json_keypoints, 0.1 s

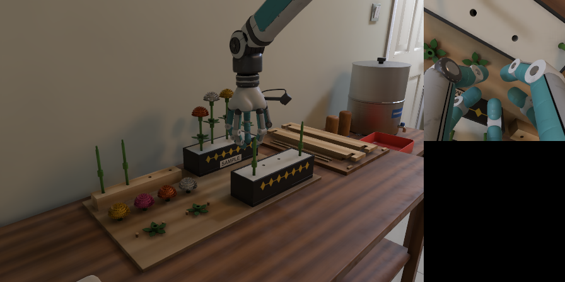R 629 -292 131, -4 1 -100, 69 73 -2, 33, tips 0 -25 146, 23 -8 147, 14 20 147, -14 20 147, -23 -8 146. Base. Camera 278 477 441, 49 -80 -34, -86 -51 -2
{"arm": {"points": [634.3, -293.9, 250.6, 610.9, -311.8, 131.3, 647.3, -273.2, 130.2], "thumb": [0.0, -24.8, 146.4], "index": [23.4, -7.5, 146.7], "middle": [14.5, 20.0, 146.6], "ring": [-14.2, 19.6, 147.0], "little": [-22.9, -7.8, 146.4]}, "base": [0.0, 0.0, 0.000]}

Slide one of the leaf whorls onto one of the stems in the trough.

{"arm": {"points": [657.5, -319.8, 213.7, 626.6, -334.7, 95.7, 663.9, -296.9, 93.1], "thumb": [0.0, -25.3, 145.8], "index": [23.4, -7.4, 146.7], "middle": [14.7, 20.3, 146.8], "ring": [-14.0, 19.6, 147.0], "little": [-22.9, -7.9, 146.5]}, "base": [-0.1, 0.0, 0.000]}
